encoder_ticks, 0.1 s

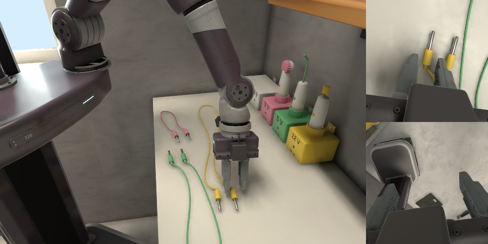R joints 40 -1 12 129 0 40 -40, 262 -358 261, 0 0 -100, 0 -100 0, 94. L joints -5 45 32 75 37 24 -93, 518 96 38, 11 -26 -96, -91 -42 0, 28. Torso joints 737. Base. Camera 584 -338 477, -35 78 -52, 92 38 -4
2503,2036,2179,3516,2048,2508,1592,94,1994,2558,2411,2904,2464,2325,984,28,737,0,0,2048

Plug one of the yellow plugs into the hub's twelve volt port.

2503,2037,2179,3516,2048,2508,1592,94,1996,2581,2423,2877,2482,2323,940,28,737,0,0,2048
